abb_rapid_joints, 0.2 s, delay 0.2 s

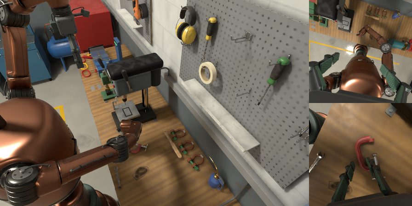R joints 75 3 -105 48 -86 57 -79, 493 111 963, 0 0 -100, 64 77 0, 44. L joints 162 56 -122 78 -27 108 -137, 340 98 1783, 0 0 -100, 0 -100 0, 138. Torso joints 710. Camera 347 -674 2211, 29 65 -71, 91 -42 -1
T_ROB_R: MoveAbsJ [74.6,3.0,-104.8,48.1,-85.6,56.7,-79.1], vmax, fine, tool0;
T_ROB_R: g_MoveTo 44.2;
T_ROB_L: MoveAbsJ [161.9,55.6,-121.7,78.1,-26.6,107.9,-137.3], vmax, fine, tool0;
T_ROB_L: g_MoveTo 138.0;
Set_torso [710.0];

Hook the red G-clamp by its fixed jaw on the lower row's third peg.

T_ROB_R: MoveAbsJ [69.9,-0.1,-105.2,39.7,-85.6,54.8,-84.7], vmax, fine, tool0;
T_ROB_R: g_MoveTo 4.3;
